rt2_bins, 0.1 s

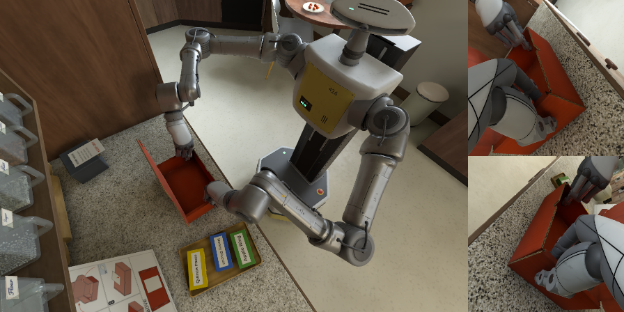R 659 -144 951, 29 1 -96, 2 100 2, 0, tips 18 48 133, 17 67 134, 7 48 67, -11 46 60. L 656 90 949, 30 -4 -95, -5 100 -6, 0, tips 18 -47 132, 18 -68 133, 7 -48 67, -11 -47 60. Base. Camera 732 325 1647, -29 -44 -85, -84 55 0

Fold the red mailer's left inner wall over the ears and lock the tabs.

0 128 128 128 128 128 128 255 128 128 128 128 128 128 128 128 128 128 128 128 128 128 125 129 127 128 255 132 128 128 127 126 128 128 128 128 128 128 128 128 128 128
